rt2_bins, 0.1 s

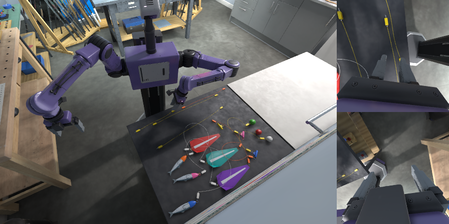R 488 -468 274, 0 0 -100, 0 -100 0, 94. L 335 82 121, -2 -34 -94, -100 5 0, 34. Base. Camera 952 -102 934, -57 14 -81, 23 97 1

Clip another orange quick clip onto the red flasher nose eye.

0 128 128 128 128 128 128 0 128 128 128 128 128 128 163 128 128 132
